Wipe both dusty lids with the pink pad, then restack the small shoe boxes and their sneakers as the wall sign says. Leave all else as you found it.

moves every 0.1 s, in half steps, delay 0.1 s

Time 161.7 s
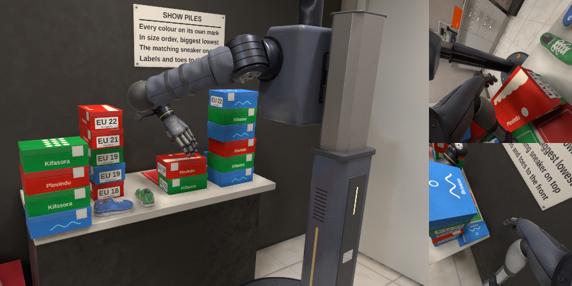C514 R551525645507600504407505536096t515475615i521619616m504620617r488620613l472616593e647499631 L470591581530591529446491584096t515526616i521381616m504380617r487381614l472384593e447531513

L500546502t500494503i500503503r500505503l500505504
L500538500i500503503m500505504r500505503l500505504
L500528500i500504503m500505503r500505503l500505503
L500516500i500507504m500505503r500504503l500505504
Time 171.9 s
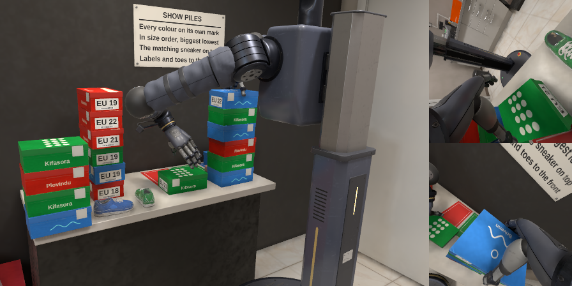C514 R521533605503600496443505582096t518485621i521610622m504606625r488605621l472603603e597491637 L473598574528591531441491580096t515525616i521381616m504381618r488380614l472386595e446534506

R494454548500480500500t495514503i500489504r500494502
R493452565500470500500t494514502
R494456577500464500500t493514502e560494505
R495466583500464502500
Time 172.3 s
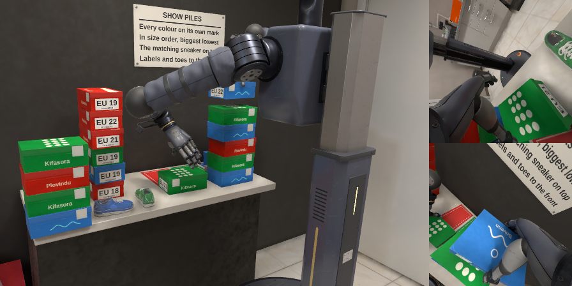C514 R519523619504600496427506568096t518484621i521610622m504605625r488605622l472602603e607489638 L473598574528591531441491580096t515525616i521381616m504381618r488380614l472386595e446534506

R497472582500464502500
R504482583500462500500t492513502i501489503m501492501r501496501
R508492586500462500500
R517508588502464500500
